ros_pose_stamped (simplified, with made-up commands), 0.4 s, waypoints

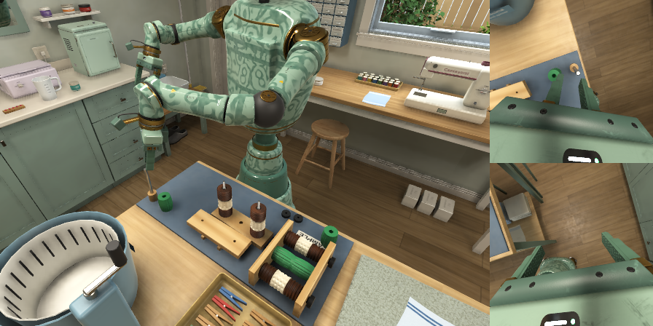R 434 -270 220, 43 8 -90, 19 -98 0, 110. L 590 162 166, 24 -5 -97, -25 -97 -1, 30. Base. Camera 728 829 650, -46 -64 -62, -81 59 0
right_pose: {position: {x: 0.4341, y: -0.2704, z: 0.2199}, orientation: {x: -0.970, y: -0.095, z: -0.223, w: 0.020}}
right_gripper: {position: 0.1100}
left_pose: {position: {x: 0.5898, y: 0.1623, z: 0.1657}, orientation: {x: 0.984, y: -0.123, z: 0.125, w: 0.012}}
left_gripper: {position: 0.0304}
base: {forward: 0.0000, left: 0.0000, turn_left: 0.000}

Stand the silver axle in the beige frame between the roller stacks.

right_pose: {position: {x: 0.4339, y: -0.2702, z: 0.2200}, orientation: {x: -0.970, y: -0.095, z: -0.223, w: 0.020}}
left_pose: {position: {x: 0.6011, y: 0.1468, z: 0.1654}, orientation: {x: 0.984, y: -0.123, z: 0.130, w: 0.012}}
base: {forward: -0.0001, left: 0.0002, turn_left: 0.000}
